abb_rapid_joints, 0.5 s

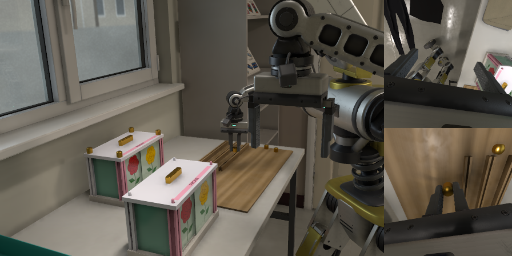R joints 84 125 -103 115 -95 72 -70, 161 -547 103, 0 -1 -100, 86 -50 1, 20. L joints 134 59 -101 99 -63 112 -92, 379 301 412, 0 0 -100, 71 -71 0, 110. Torso joints 396. Base. Camera 686 859 626, -23 -93 -28, -97 25 -4
T_ROB_R: MoveAbsJ [83.9,125.1,-103.3,114.5,-95.1,71.8,-69.9], vmax, fine, tool0;
T_ROB_R: g_MoveTo 20.0;
T_ROB_L: MoveAbsJ [133.6,59.0,-101.4,99.1,-63.0,112.3,-91.7], vmax, fine, tool0;
T_ROB_L: g_MoveTo 110.0;
Set_torso [396.4];
Set_base [0.0,0.0,0.0];

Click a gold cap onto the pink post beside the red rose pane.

T_ROB_R: MoveAbsJ [83.3,112.5,-91.4,125.3,-92.7,82.2,-45.4], vmax, fine, tool0;
T_ROB_R: g_MoveTo 0.0;
T_ROB_L: MoveAbsJ [133.7,59.0,-101.3,99.0,-63.0,112.4,-91.8], vmax, fine, tool0;
Set_base [-0.1,0.0,0.0];
